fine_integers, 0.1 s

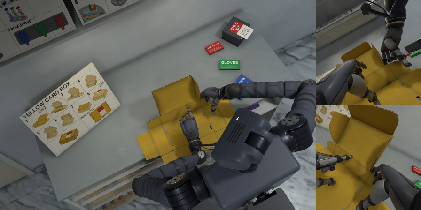R 469 -114 904, -14 33 -93, 96 27 -5, 69, tips 16 -11 123, 16 102 125, 6 43 75, -10 40 66, -21 39 60. L 450 -14 910, 76 -23 -60, -60 7 -79, 71, tips 15 13 121, 14 -102 125, 6 -44 75, -10 -40 66, -21 -39 59. Base. Camera -132 301 2530, 40 -11 -91, -45 -89 -9
46943,-11400,90392,-17113,-22231,-2568,6869,1608,-1101,12346,1624,10198,12502,583,4337,7492,-1015,4010,6570,-2130,3883,5972,44954,-1424,91012,-15619,18766,-10195,7101,1499,1309,12072,1447,-10220,12462,627,-4364,7452,-960,-4001,6587,-2114,-3880,5939,0,0,0

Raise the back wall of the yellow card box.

46882,-11353,90274,-17706,-21901,-2290,7151,1499,-1210,12245,1424,10798,12302,583,4404,7545,-1025,4024,6571,-2085,3879,5896,45312,-1426,90101,-15118,18178,-10619,7572,1768,1601,11995,1525,-10595,12364,629,-4365,7461,-962,-4000,6595,-2090,-3883,5945,18,0,-4
